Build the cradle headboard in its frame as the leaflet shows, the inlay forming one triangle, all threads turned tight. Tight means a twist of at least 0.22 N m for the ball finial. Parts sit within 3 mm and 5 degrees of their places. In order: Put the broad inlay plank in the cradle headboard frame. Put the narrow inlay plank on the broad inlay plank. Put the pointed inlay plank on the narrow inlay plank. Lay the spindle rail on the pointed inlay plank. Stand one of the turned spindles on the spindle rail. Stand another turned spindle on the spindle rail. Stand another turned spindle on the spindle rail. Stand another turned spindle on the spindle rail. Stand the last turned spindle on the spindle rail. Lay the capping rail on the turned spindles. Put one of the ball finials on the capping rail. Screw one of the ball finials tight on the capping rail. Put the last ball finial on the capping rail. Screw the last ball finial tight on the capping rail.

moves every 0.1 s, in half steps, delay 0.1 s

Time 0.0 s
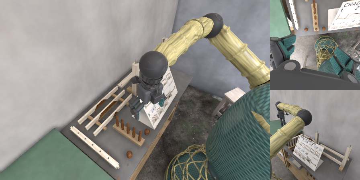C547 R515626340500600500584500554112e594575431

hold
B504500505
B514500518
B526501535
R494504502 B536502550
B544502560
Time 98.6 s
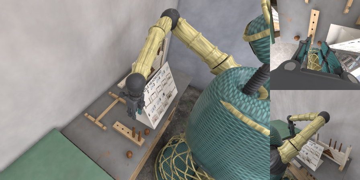C547 R503669358501600501561499579034e549585465

R497572473498490501500
R499554491
R500528500
R500508500
hold
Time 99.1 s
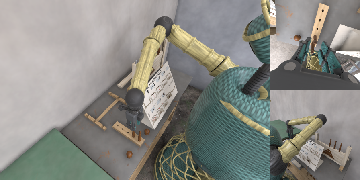C547 R502681354500600501557499582034e544591462

hold
hold
hold
R499500503
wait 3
R500522500
R500548500
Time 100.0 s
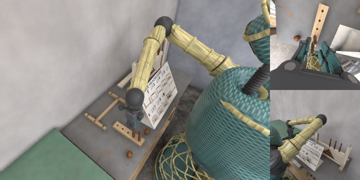C547 R502682354500600501557500582034e544592462

R500564500
R502566499
R502558499
R500544500
R500524500
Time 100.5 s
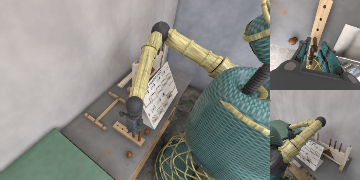C547 R502698354500600501557499582034e540600461

R500508500
hold
R500500500500500500466
hold
hold
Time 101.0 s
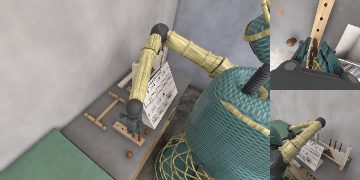C547 R502700354500600501557499582024e540601461

hold
hold
hold
R500470500
R499440506
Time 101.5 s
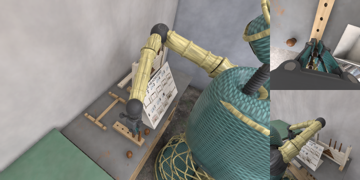C547 R502700354500600501557499582010e540599461

R491428526500510500500
R479432551500520500500
R471434572500526500500e546476551
R470440585500530500500e552478556
R476444593500534500500
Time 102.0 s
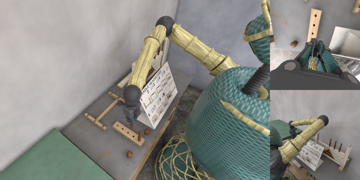C547 R497681367500600500569500572010e551591472

R483446596500536500500
R493450594502538499500
R503452597502538499500
R515452598500538500500
R527456598500538500500
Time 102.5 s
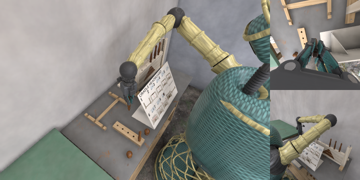C547 R495667393500600500590500544010e571584487

R536460596502536499500
R543464596502536499500
R548466593502536499500
R552470592502536499500
R555472593502534499500
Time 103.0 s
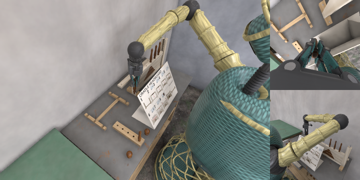C547 R506657419500600500599500510010e597578501

R554474591501534497500
R552478595501534497500
R548482596500532500500e594514533
R541482600500532500500
R536484604502532499500
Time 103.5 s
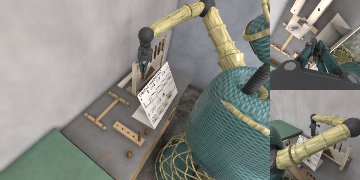C547 R519650445499600499598500478010e624580510

R530486605502532499500
R523488605502532499500
R517494607502530499500
R510500601502528499500
R504508577502522499500
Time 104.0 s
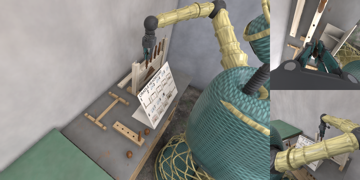C547 R526648475500600499587500451010e641584514

R500512550502514499500
R500508524
R500502507503502501500
hold
hold
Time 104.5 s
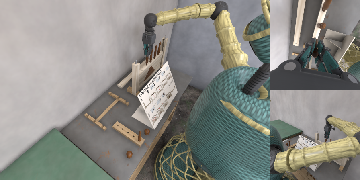C547 R527649484500600500582500443010e643585515

hold
hold
R498500497
hold
hold
hold
